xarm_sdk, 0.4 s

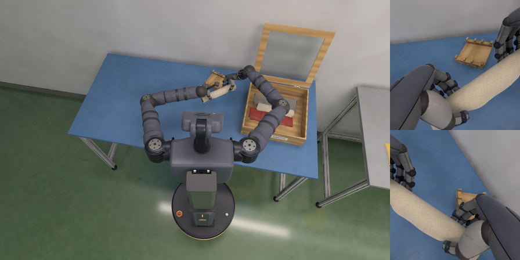R 628 -165 1009, -26 21 -94, 78 62 -8, 31, tips 15 20 125, 21 68 126, 4 64 126, -12 60 122, -28 58 109. L 563 -40 1012, 2 -33 -94, -95 -29 8, 32, tips 18 -18 125, 21 -67 126, 4 -64 126, -13 -60 122, -28 -59 109. Base. Camera -402 -15 2341, 47 4 -88, 2 -100 -4
right.set_servo_cartesian([627.7, -165.0, 1009.4, -175.0, -19.1, 126.8])
right.set_gripper_position(273)
right.move_thumb(15.5, 19.8, 124.9)
right.move_index(21.4, 67.8, 126.1)
right.move_middle(4.3, 63.5, 125.7)
right.move_ring(-12.5, 60.3, 121.7)
right.move_little(-27.6, 58.5, 109.1)
left.set_servo_cartesian([562.7, -40.1, 1012.2, 175.1, -18.9, -71.7])
left.set_gripper_position(283)
left.move_thumb(18.1, -18.5, 124.8)
left.move_index(21.3, -67.0, 126.1)
left.move_middle(4.3, -63.8, 125.5)
left.move_ring(-12.9, -59.7, 121.8)
left.move_little(-27.6, -58.7, 109.3)
base.move(0.0, 0.0, 0.0)

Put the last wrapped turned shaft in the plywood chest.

right.set_servo_cartesian([627.0, -164.9, 1010.4, -175.0, -19.1, 126.9])
right.set_gripper_position(140)
right.move_thumb(16.4, 43.1, 119.9)
right.move_index(20.7, 54.2, 122.8)
right.move_middle(4.2, 58.1, 123.7)
right.move_ring(-12.0, 58.9, 120.7)
right.move_little(-27.5, 58.4, 109.1)
left.set_servo_cartesian([562.4, -40.4, 1013.0, 175.1, -19.0, -71.8])
left.set_gripper_position(149)
left.move_thumb(16.8, -41.9, 119.5)
left.move_index(20.9, -53.8, 122.3)
left.move_middle(4.6, -57.0, 123.0)
left.move_ring(-12.0, -56.5, 120.4)
left.move_little(-27.5, -58.6, 109.3)
base.move(0.0, 0.0, -2.8)
